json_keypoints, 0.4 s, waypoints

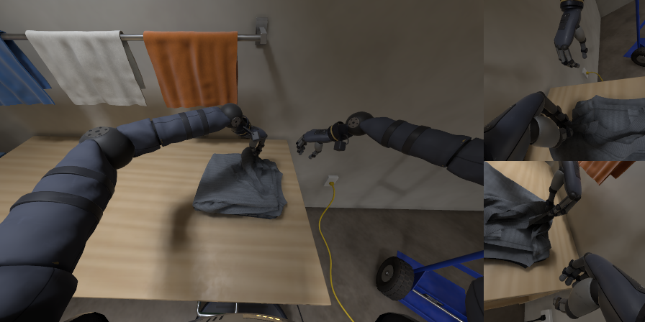R 626 -271 927, 9 -1 -100, 59 81 5, 27, tips 15 26 125, 21 68 125, 4 68 125, -13 68 122, -28 70 109. L 618 -60 946, 0 0 -100, -59 81 0, 0, tips 15 -39 125, 20 -54 126, 5 -52 127, -13 -47 122, -27 -49 109. Base. Head 0 46. Camera 131 0 1395, 70 0 -72, 0 -100 0
{"right": {"points": [615.4, -269.7, 1047.0, 612.3, -289.5, 926.4, 639.7, -251.7, 928.5], "thumb": [15.3, 26.0, 124.9], "index": [20.9, 67.7, 124.9], "middle": [4.2, 67.7, 125.3], "ring": [-12.8, 68.1, 122.0], "little": [-27.5, 69.9, 109.3]}, "left": {"points": [618.3, -59.5, 1065.7, 612.5, -51.7, 945.7, 624.3, -67.9, 945.8], "thumb": [14.9, -39.0, 125.1], "index": [19.7, -53.6, 126.3], "middle": [4.8, -51.7, 127.1], "ring": [-12.8, -47.0, 122.1], "little": [-27.2, -49.0, 109.4]}, "base": [0.0, 0.0, 0.000], "head": [0.001, 0.801]}

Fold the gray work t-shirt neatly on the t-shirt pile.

{"right": {"points": [615.4, -269.6, 1046.9, 612.2, -289.4, 926.3, 639.8, -251.5, 928.5], "thumb": [15.7, 25.5, 124.0], "index": [21.0, 68.3, 124.9], "little": [-27.1, 69.6, 108.9]}, "left": {"points": [630.6, -86.6, 1056.6, 623.9, -77.6, 936.7, 636.2, -93.3, 936.5], "thumb": [19.1, -74.3, 107.9], "index": [19.4, -34.2, 118.0], "middle": [5.2, -39.0, 120.5], "ring": [-12.6, -46.4, 121.8], "little": [-27.1, -49.4, 109.4]}}
